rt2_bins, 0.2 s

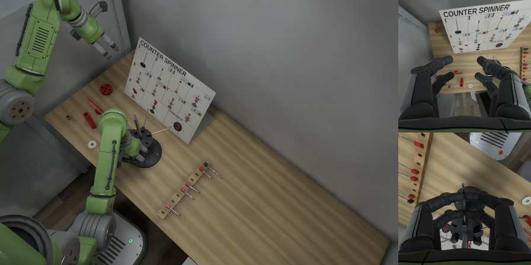R 413 -68 984, 0 -13 -99, -37 92 -12, 0, tips 18 -8 130, 18 7 130, -18 7 130, -18 -8 130. L 625 179 1236, 33 -9 -94, -26 -97 0, 44, tips 18 30 147, 18 -30 146, -18 -30 146, -18 30 146. Base. Camera 224 -389 1938, 40 17 -90, 54 -84 8

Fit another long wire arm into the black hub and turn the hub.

0 128 127 128 128 128 131 255 128 128 128 128 128 128 128 129 128 128 128 128 128 128 128 128 128 128 165 128 128 128 128 128 128 128 128 128 128 128 128 128 128 128
